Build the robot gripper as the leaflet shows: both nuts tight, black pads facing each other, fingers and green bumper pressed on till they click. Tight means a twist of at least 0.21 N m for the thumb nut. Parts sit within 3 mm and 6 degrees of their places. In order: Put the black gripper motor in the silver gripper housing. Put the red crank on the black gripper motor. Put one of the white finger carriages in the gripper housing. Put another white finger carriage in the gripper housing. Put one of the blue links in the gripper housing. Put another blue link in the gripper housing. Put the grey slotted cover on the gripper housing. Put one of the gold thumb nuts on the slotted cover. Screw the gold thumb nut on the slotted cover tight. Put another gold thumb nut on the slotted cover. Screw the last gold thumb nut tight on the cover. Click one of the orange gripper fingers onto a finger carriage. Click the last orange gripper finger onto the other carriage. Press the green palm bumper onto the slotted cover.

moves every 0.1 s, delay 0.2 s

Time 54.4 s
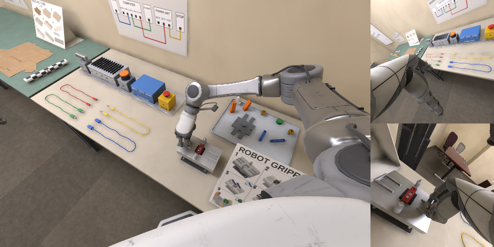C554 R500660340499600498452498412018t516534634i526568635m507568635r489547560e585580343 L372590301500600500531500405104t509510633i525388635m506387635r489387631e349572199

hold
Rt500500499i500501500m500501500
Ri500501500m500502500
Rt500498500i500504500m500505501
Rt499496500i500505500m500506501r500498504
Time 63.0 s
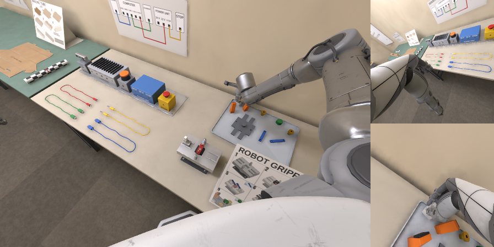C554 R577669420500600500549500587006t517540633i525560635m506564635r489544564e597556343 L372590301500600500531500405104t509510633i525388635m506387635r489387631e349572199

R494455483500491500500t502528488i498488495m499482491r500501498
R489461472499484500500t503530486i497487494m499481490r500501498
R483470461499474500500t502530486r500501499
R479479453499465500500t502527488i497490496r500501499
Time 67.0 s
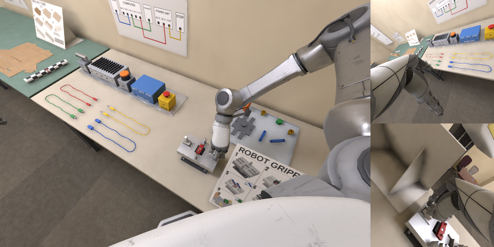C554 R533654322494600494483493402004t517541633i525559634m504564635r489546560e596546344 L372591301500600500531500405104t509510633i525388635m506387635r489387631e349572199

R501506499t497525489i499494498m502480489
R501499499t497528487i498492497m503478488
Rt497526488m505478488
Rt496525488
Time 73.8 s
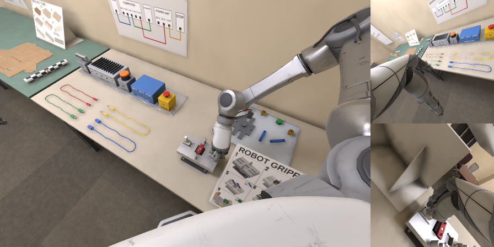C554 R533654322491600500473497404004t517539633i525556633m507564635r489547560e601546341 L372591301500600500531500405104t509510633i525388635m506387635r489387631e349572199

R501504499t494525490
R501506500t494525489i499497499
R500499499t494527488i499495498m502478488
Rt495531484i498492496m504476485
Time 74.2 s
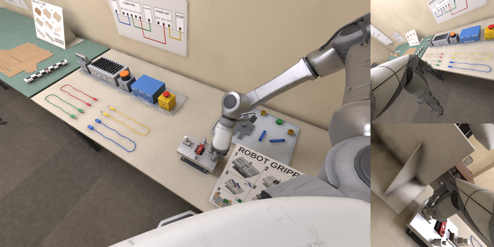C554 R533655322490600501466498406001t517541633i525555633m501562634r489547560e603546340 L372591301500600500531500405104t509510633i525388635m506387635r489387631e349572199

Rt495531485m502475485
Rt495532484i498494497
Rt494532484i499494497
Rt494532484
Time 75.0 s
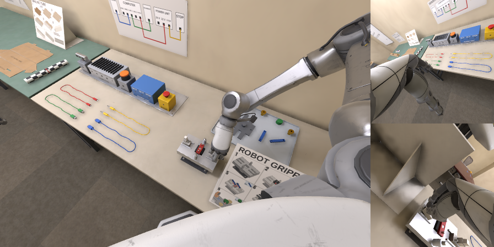C554 R532655322490600501466498406001t517541632i525554633m506564635r489547560e603546340 L372591301500600500531500405104t509510633i525388635m506387635r489387631e349572199

Rt490522490m499479488
Rt491518493i500501501m498481491
Rt492516494i500502501m498481490
Rt492518493i500500501m500480489
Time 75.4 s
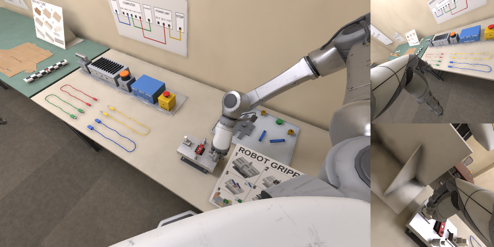C554 R533654321490600501466498406003t517541632i525555633m506564635r489547560e603545340 L372590301500600500531500405104t509510633i525388635m506387635r489387631e349572199

R501500500499497501500t492519492i500499499
R501500501498492501500t492520492i500497499
R501500501497488501500t492522491i500498499m498481490
R501500501497486502500t493524490i500499500
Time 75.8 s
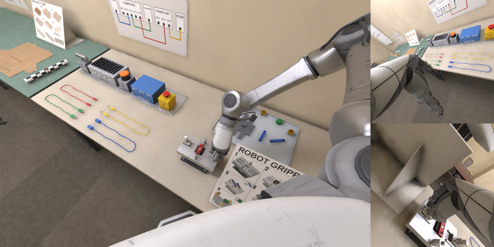C554 R533654322489599499471496404004t517539633i525555633m508563635r489547560e602546341 L372590301500600500531500405104t509510633i525388635m506387635r489387631e349572199

R501502501498490501500t493524490m498481489
R501504500t492523490i499498499m502479488
R501505499500499500500t492522490i499496498m504478487
R501505499t492522490i499495498m504477487
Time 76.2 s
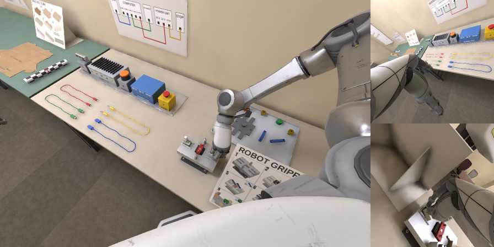C554 R533655322488599495485493401000t517543632i525556634m501562634r489547560e599548342 L372591301500600500531500405104t509510633i525388635m506387635r489387631e349572199

R501499499t493529486i498493497m501475485
Rt493531485i498495498
Rt493532485i499496498m499476486
Rt493531485
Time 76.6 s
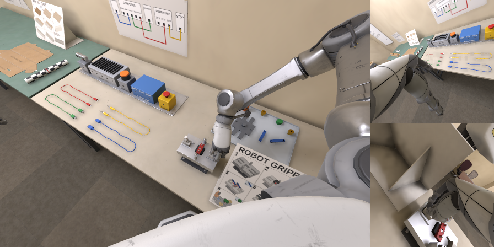C554 R533655322488599494485493401002t517540633i524553633m506563634r489547560e599548343 L372591301500600500531500405104t509510633i525388635m506387635r489387631e349572199

Rt493531485
Rt493531485
R501499499t491528487i499498499m499478488
R502498499501498499500t491526488i499499499m499479488
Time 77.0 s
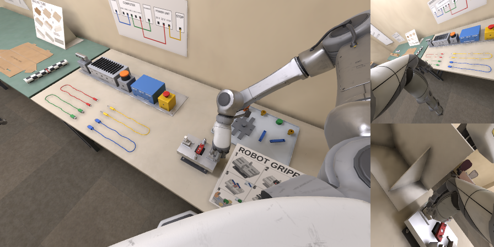C554 R533655322488599495485493401002t517541632i525553633m506564634r489547560e599548343 L372590301500600500531500405104t509510633i525388635m506387635r489387631e349572199

R502498499503497498500t490525489m499479489
R501499499504496498500t490524489i500500499m497480489
R501499499503496498500t492518493i500503501m497483491
Rt492516494m498481491
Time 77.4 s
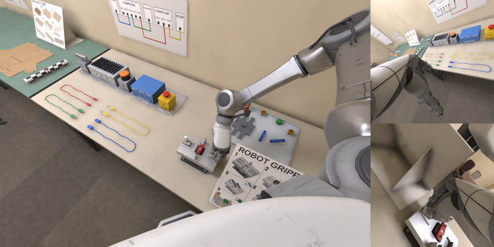C554 R533655322490599498489497401003t517541632i525555632m507565635r489547560e598547343 L372590301500600500531500405104t509510633i525388635m506387635r489387631e349572199

Rt492519493i500501501m496481490
Rt492520492i500499500m499480490
Rt493521492i498492497m501481490
R500500498t493522491m500480489
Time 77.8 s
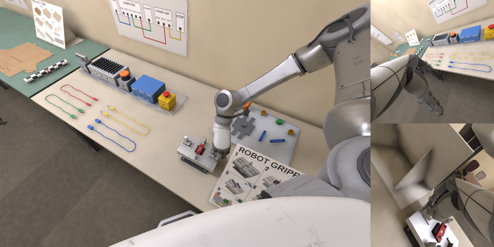C554 R533655322491600498491498400003t517540633i525557633m505564635r489547560e597546344 L372590301500600500531500405104t509510633i525388635m506387635r489387631e349572199

R500500498499500499500t493524490i499495498m496482491
R499500498t493521492i500498499m496483492
R499501498t493523490i499497498m496482490
Rt494525490i499495498m497481490
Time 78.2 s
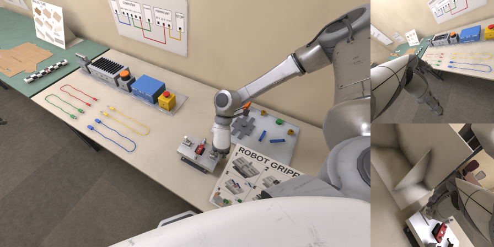C554 R533655322492600498491497400004t517539633i525555633m509564635r489547560e596546344 L372591301500600500531500405104t509510633i525388635m506387635r489387631e349572199

R501501499499500500500t492520492i499498499m500482490
R501502500t493524490i499496498m499480489
R502503500499500500500t494528488i499496498
R502505500499500500500t495530486i499496498
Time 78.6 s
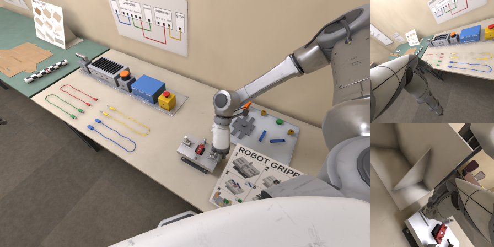C554 R533655322492600496491496401004t517538633i524553632m510563634r489547560e596547344 L372591301500600500531500405104t509510633i525388635m506387635r489387631e349572199

R502506500t495530487m495481490
R501499499t495529487i499498499
Rt495529487
Rt495529487m495479489
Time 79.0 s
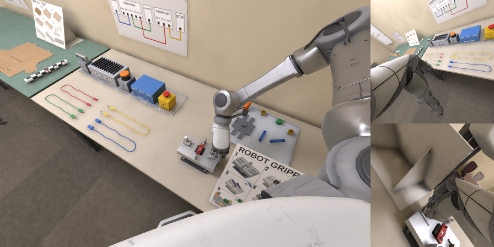C554 R533655322492600495491495401004t517539633i524553632m510564635r489547560e596547344 L372591301500600500531500405104t509510633i525388635m506387635r489387631e349572199

Rt494528488
Rt494528488
Rt494528488m496478488
R501499500t494526489i500498499m496479489
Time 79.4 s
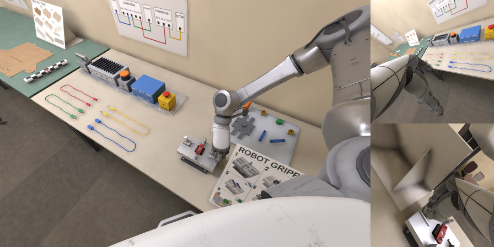C554 R533655322492600495491495401003t517539633i524554632m509564635r489547560e596547344 L372590301500600500531500405104t509510633i525388635m506387635r489387631e349572199

R501496500t492519493i500501501m497482491
R502495501t492519493
R503497505501502499500t492519493
R505499510502504499500t492518493
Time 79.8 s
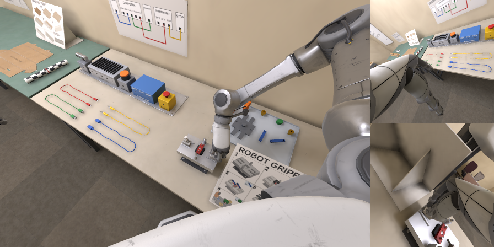C554 R533654322492600495491495401004t517539633i524555633m506564635r489547560e596546344 L372591301500600500531500405104t509510633i525388635m506387635r489387631e349572199

R507500514503505498500t492518493i500499499
R508500514503504498500t492519493i500498499
R507501512503504499500t492521492m500482490
R505503508502503499500t493523490i500497498m500481489
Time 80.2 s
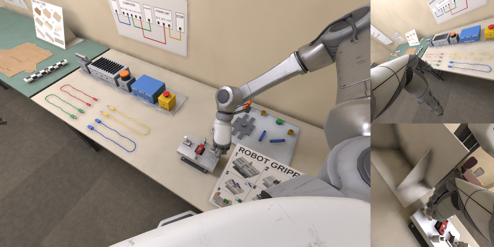C554 R536654328495600499485498401004t517539633i524555633m506563635r489547560e598545343 L372590301500600500531500405104t509510633i525388635m506387635r489387631e349572199

R503505503t493524490i500497499
R501505500t493524490i500498500
Rt493525489i499500500
Rt493524490
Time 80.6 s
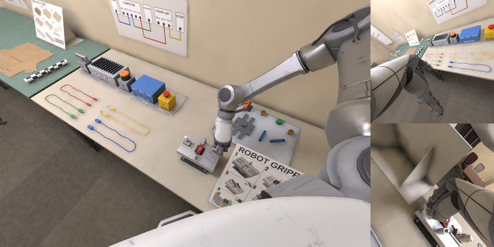C554 R537656330496600501482500402004t517539633i525553633m510564635r489547560e598546343 L372590301500600500531500405104t509510633i525388635m506387635r489387631e349572199

Rt493522491i500501500m495482491
Rt493519493i500502501
R501500499500500502500t493519493i500501501
R503501500500500504500t493519493i500499500
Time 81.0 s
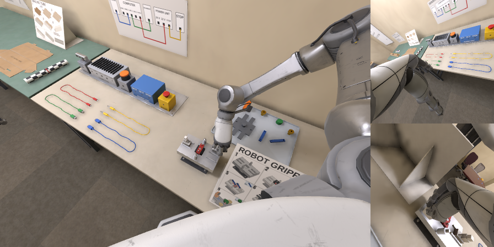C554 R537656330496600501482500402004t517539633i525555633m507564635r489547560e598546343 L372590301500600500531500405104t509510633i525388635m506387635r489387631e349572199

R504502500500500505500t492520492i500498499m499482490
R503502499t492520492
R501502498t495511496i500499500m501489495
Rt499500500i500501500m505500500
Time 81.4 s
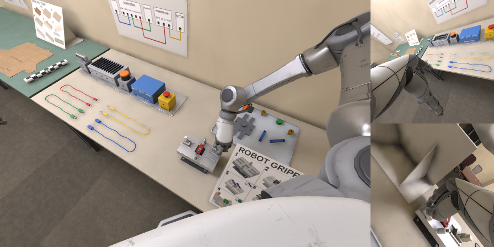C554 R537657330490600501482499402002t517541633i525555633m501562634r489547560e601547341 L372590301500600500531500405104t509510633i525388635m506387635r489387631e349572199

Rt500498501m504501501
Rt500498500i500502500m501501500
Rt500499500i500502501
Rt500499500i500502501m501501500
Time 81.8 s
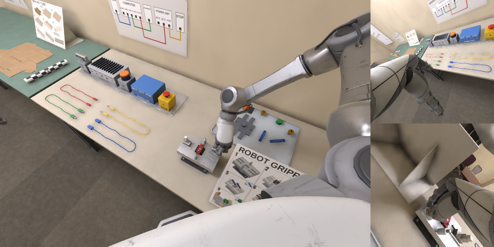C554 R537657330490600501482499402007t516538634i525556633m505565635r489547560e601547341 L372591301500600500531500405104t509510633i525388635m506387635r489387631e349572199

Rt499496500i500505501m501504500
Rt498490500i501512501m501509500r500498504
Rt498488500i501516501m501512500r500497507
Ri501514501r500497507
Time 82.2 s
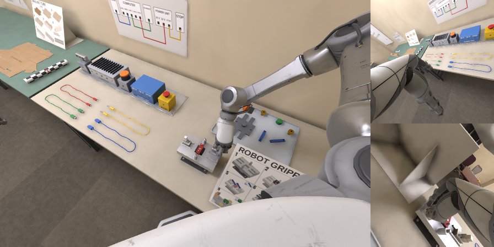C554 R537657330490600501482499402017t516533634i525562634m506570635r489547561e601548341 L372590301500600500531500405104t509510633i525388635m506387635r489387631e349572199

Ri500509501m500503500r500499506
Rr500499504
Rr500500503
Rt500500501
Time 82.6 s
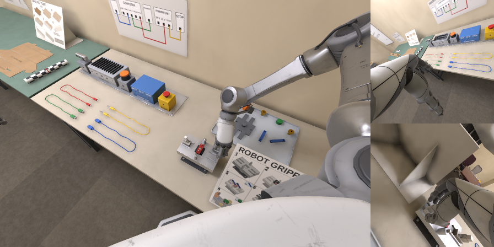C554 R537657330490600501482499402036t514524634i525577636m507578635r489544570e601548341 L372590301500600500531500405104t509510633i525388635m506387635r489387631e349572199

Rr500500501
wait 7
R498499501499508498500
R495499502499516497500
R494500502499521496500
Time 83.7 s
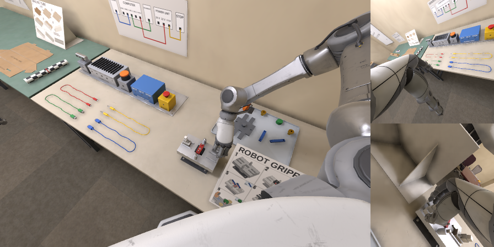C554 R537657330491600501481499402036t514524634i525577636m506577635r489543571e601548341 L372591301500600500531500405104t509510633i525388635m506387635r489387631e349572199

R494501502499521496500
R495502502499519496500
R496502501499515497500
R498504500500508498500
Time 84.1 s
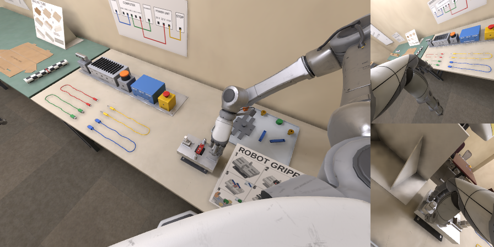C554 R534658331497600501454499411036t514524634i525577636m506577635r489543571e603548340 L372590301500600500531500405104t509510633i525388635m506387635r489387631e349572199

R499505499500503500500t500503500i500497500m500498500
R500505499t501506500i500494500m500495500
R501503500t502509500i500491500m500492500
R501501500t501505500i500494500m500490500
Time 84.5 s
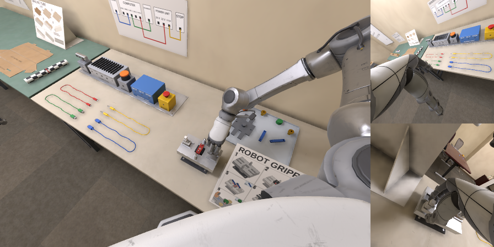C554 R534660332500600500444500417034t514526635i525575636m506576635r489543571e603549340 L372591301500600500531500405104t509510633i525388635m506387635r489387631e349572199

R501501499t501505500i500494500m500495500
Rt500502499i500498499m500500499
Rt502518494i499492497m500495497r500500498
Rt504532487i498485494m500487494r500500497
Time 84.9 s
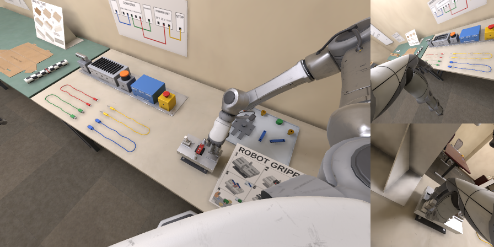C554 R534660332500600500444500417021t515531635i526568636m507568636r489543571e603550340 L372591301500600500531500405104t509510633i525388635m506387635r489387631e349572199

Rt505540481i497479492m499481491r500500497
Rt505538482r500500497
Rt505538482i496479492r500500497
Rt504538482r500500497
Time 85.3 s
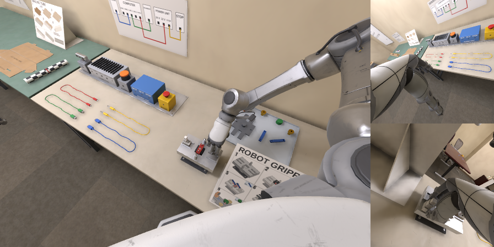C554 R534660332500600500444500417018t516535634i526568635m507569635r489543568e603550340 L372590301500600500531500405104t509510633i525388635m506387635r489387631e349572199

Rt504538482r500500497
Rt504537483r500501497
R500497499t504537483r500501497
R500494499t504537483m500482492r500501497
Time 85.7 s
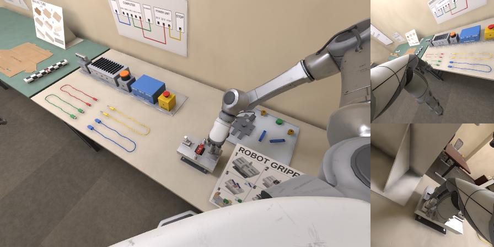C554 R534660332500600500444500417018t516535634i525568635m506568635r489544564e603550340 L372591301500600500531500405104t509510633i525388635m506387635r489387631e349572199

R500492498t504536483r500501498
R499492496500499500500t504536483
R497493492500498500500t504536483i498480492m498483492r500502499
R496495488500498500500t504535484i498480493m498483492
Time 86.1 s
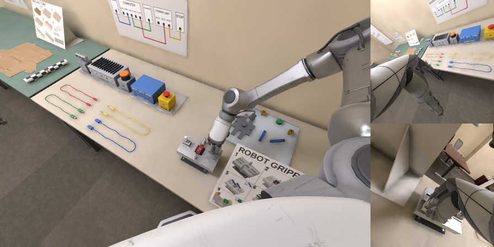C554 R533658331500600500444500417018t516534634i525568635m508568635r489545561e603548340 L372590301500600500531500405104t509510633i525388635m506387635r489387631e349572199

R494498485500497500500t503535484
R493500484500497500500t503535484e490499506
R494500487500498500500t503534485i496481493
R496499491500498500500t503534485m500483493
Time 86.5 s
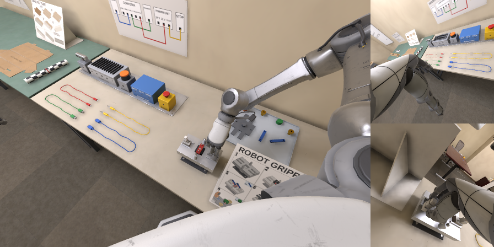C554 R531657326500600500448500415018t516534634i527568636m506569635r489547560e601547341 L372591301500600500531500405104t509510633i525388635m506387635r489387631e349572199

R499499494t503533486m500484493
Rt503533486
Rt503532486
Rt503532486i497482493
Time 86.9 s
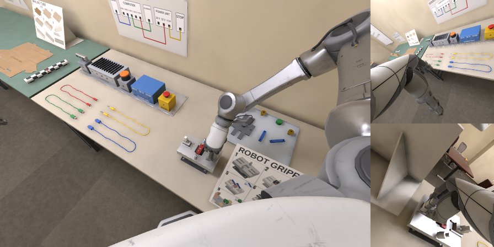C554 R530657323500600500449500414018t516534634i526568636m508569635r489547560e600547342 L372591301500600500531500405104t509510633i525388635m506387635r489387631e349572199

R500500499t503532486
R500501500498502501500t503532486
R500503500496503502500t503532486
R501504500t503533486i498481493
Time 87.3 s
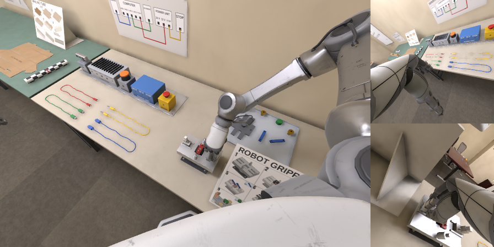C554 R530657323499600499449499414018t516534634i525568635m508569635r489547560e600548342 L372591301500600500531500405104t509510633i525388635m506387635r489387631e349572199

R501505499t503533486
R500505499t503533486
R500505499t503532486i496482493
R500504500t503532487i496483494
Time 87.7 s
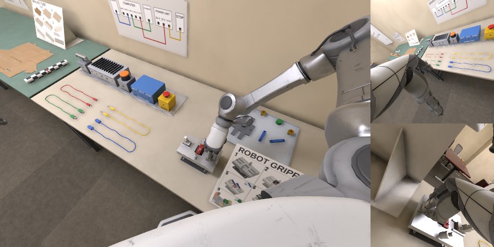C554 R529660323498600496447496415018t516534634i527568635m508569635r489547560e600551342 L372591301500600500531500405104t509510633i525388635m506387635r489387631e349572199

Rt503532487
R501500499t503532486i498482493
Rt503532486
Rt502529488i498484494m498486494
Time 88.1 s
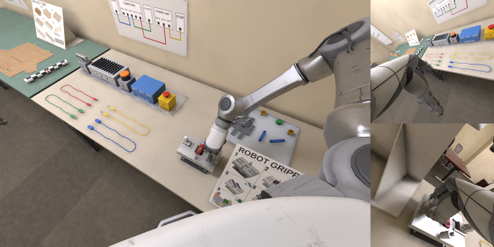C554 R529661323498600497447496415018t516534634i526568635m508569635r489547560e600552342 L372591301500600500531500405104t509510633i525388635m506387635r489387631e349573199

Rt501514496i498493498m499493498
Rt500499500i499500500m501500500
Ri499501500m501501500
Ri500501500
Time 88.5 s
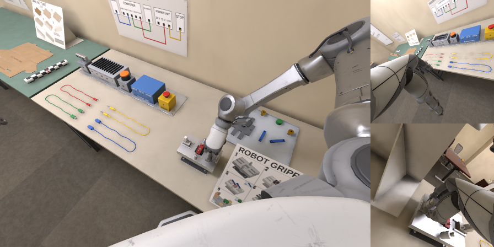C554 R529661323498600497447496415020t516533634i526569636m507569635r489547560e600552342 L372591301500600500531500405104t509510633i525388635m506387635r489387631e349572199

Rt500501500i500501500m500501500
Rt500499500i500502500m500502500
Rt499495500i500505500m500506500r500499502
Rt499495500i500504500m499506501r500498505
Ri500502500r500499506
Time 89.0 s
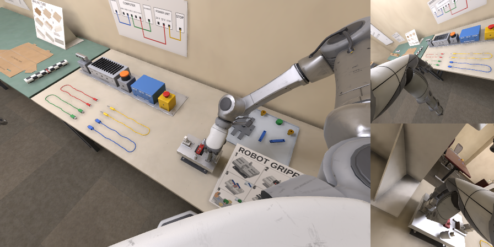C554 R529661323498600497447496415024t515531634i526571636m508571635r489547560e600552342 L372591301500600500531500405104t509510633i525388635m506387635r489387631e349572199

Rt500499500m499500500r500499506
Rm500498500r500499505
Rt500501500r500498504
Rr500499503
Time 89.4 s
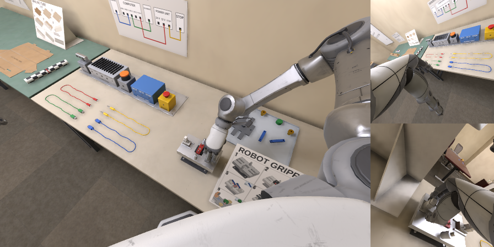C554 R529661323498600496447496415032t515527634i526574636m507576635r489545567e600552342 L372591301500600500531500405104t509510633i525388635m506387635r489387631e349572199

hold
hold
R501499500
R501492500
R501483499
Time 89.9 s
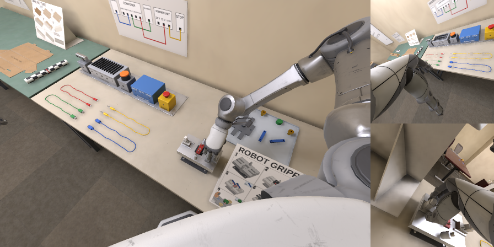C554 R529661323498600496447496415030t515528634i526574636m507574635r489544571e600552342 L372591301500600500531500405104t509510633i525388635m506387635r489387631e349572199

R500470499
R500457499
R504453502
R508457505500499499500
